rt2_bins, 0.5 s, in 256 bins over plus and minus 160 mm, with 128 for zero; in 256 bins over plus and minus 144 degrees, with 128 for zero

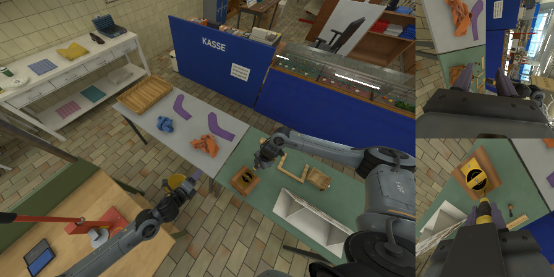R 366 -421 277, 0 0 -100, 100 -7 0, 30. L 429 -68 383, 49 -74 -47, 7 -50 86, 51. Base. Camera 222 -29 1057, 48 -22 -85, -42 -91 0

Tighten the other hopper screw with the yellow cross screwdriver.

0 127 129 127 128 128 183 254 128 128 128 128 128 128 115 128 128 128
